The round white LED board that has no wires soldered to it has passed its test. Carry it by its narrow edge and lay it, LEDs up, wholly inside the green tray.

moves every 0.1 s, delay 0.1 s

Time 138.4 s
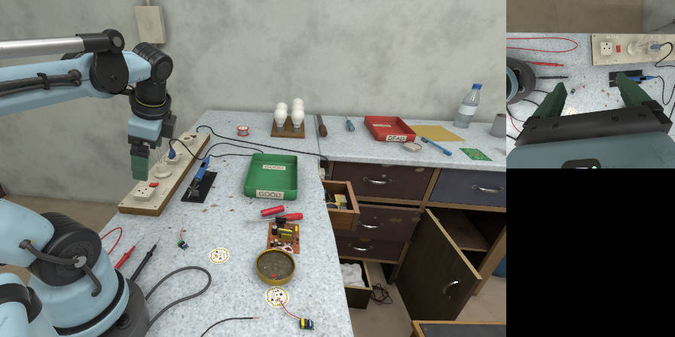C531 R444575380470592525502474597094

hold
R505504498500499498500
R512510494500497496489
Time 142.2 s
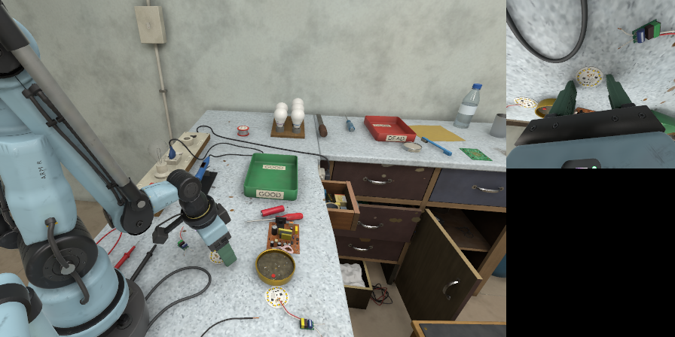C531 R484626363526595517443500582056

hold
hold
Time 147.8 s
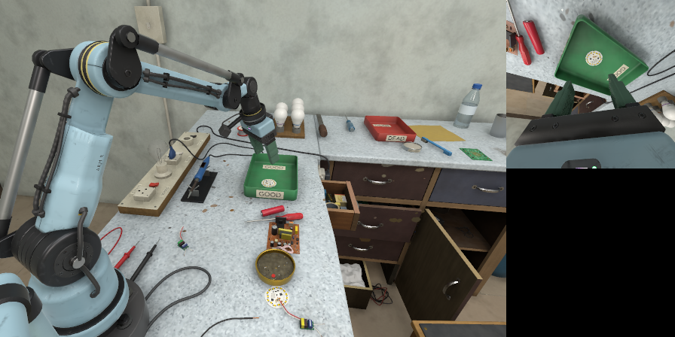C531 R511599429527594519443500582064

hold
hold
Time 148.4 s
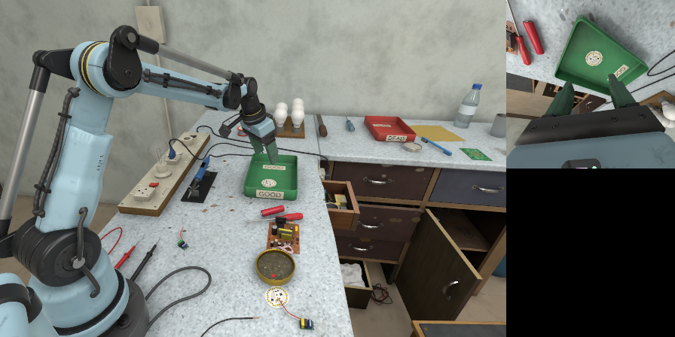C531 R511599429527594519443500582064

done
